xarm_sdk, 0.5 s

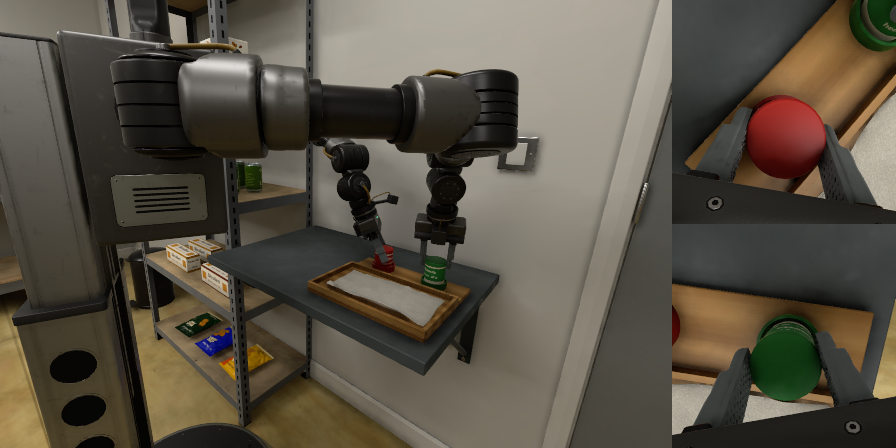R 629 -139 80, 18 18 -97, 70 -71 0, 50. L 566 -4 59, 37 -27 -89, -58 -81 0, 51. Base. Camera 71 -685 377, 43 86 -27, 90 -44 3
right.set_servo_cartesian([628.5, -138.7, 79.8, -180.0, -14.9, 44.4])
right.set_gripper_position(390)
left.set_servo_cartesian([566.2, -3.5, 58.7, 179.9, -26.9, -35.7])
left.set_gripper_position(393)
base.move(0.0, 0.0, 0.0)

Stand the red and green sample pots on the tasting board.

right.set_servo_cartesian([628.7, -138.7, 69.6, -180.0, -15.0, 44.3])
right.set_gripper_position(317)
left.set_servo_cartesian([566.2, -3.7, 58.2, 179.8, -26.9, -35.6])
left.set_gripper_position(318)
